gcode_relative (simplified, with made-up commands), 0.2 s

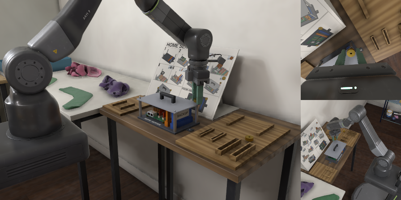R 618 -120 104, 0 0 -100, -41 -91 0, 33. Base. Camera -114 -820 446, 56 76 -32, 80 -60 -2

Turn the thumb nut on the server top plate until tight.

G91 G1 X-0.1 Y-0.3 Z0.1 A-0.1 B-0.2 C23.8 S33.1
